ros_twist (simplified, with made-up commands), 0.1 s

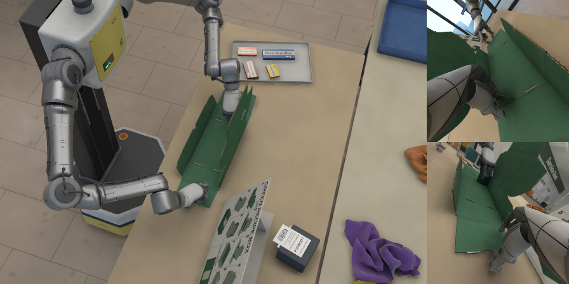R 557 -274 12, 12 20 -97, 53 82 24, 30, tips 14 19 122, 16 82 124, 6 47 81, -11 44 71. L 573 112 37, 28 4 -96, -15 99 0, 0, tips 17 -36 120, 21 -50 119, 7 -48 67, -11 -47 60. Base. Camera 905 -1062 1713, -19 52 -83, 94 35 1

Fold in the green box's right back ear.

right_twist: {linear: {x: -0.003, y: 0.051, z: -0.002}, angular: {x: 0.00, y: 0.00, z: 0.00}}
right_gripper: {position: 0.030}
right_thumb: {thumb_x: 0.000, thumb_y: 0.000, thumb_z: 0.000}
right_index: {index_x: 0.000, index_y: 0.000, index_z: 0.000}
right_middle: {middle_x: 0.000, middle_y: 0.000, middle_z: 0.000}
right_ring: {ring_x: 0.000, ring_y: 0.000, ring_z: 0.000}
left_twist: {linear: {x: 0.000, y: 0.000, z: 0.000}, angular: {x: 0.00, y: 0.00, z: 0.00}}
left_gripper: {position: 0.000}
left_thumb: {thumb_x: 0.000, thumb_y: 0.000, thumb_z: 0.000}
left_index: {index_x: 0.000, index_y: 0.000, index_z: 0.000}
left_middle: {middle_x: 0.000, middle_y: 0.000, middle_z: 0.000}
left_ring: {ring_x: 0.000, ring_y: 0.000, ring_z: 0.000}
cmd_vel: {linear: {x: 0.000, y: 0.000}, angular: {z: 0.00}}
